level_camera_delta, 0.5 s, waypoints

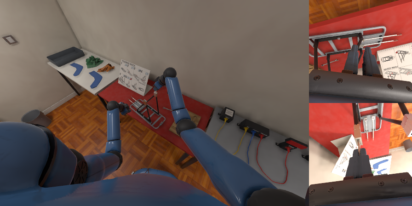R 9 562 585, -37 87 34, -68 0 -73, 3. L -223 738 505, 22 86 45, -57 -26 78, 15. Base. Camera 901, 0 78 62, 100 0 0

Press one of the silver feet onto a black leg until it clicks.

R500499499500499501515 L500500499 B500501500
